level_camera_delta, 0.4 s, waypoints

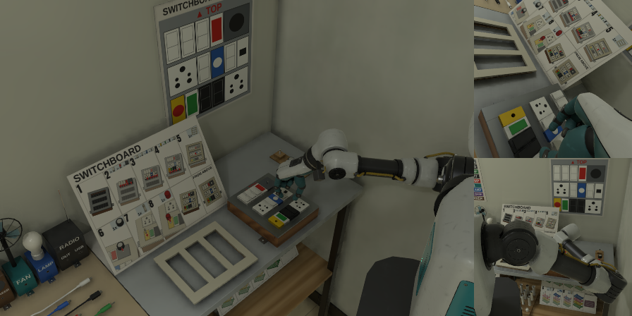R 152 946 1005, 1 100 0, -96 1 28, 14, tips 15 26 124, 15 67 125, 6 44 75, -10 40 66, -22 39 59. Base. Camera 1051, 0 63 78, 100 0 0

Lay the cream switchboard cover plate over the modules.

R499500500500500501501t501500500i500500500r500500500l500500500 B481474541
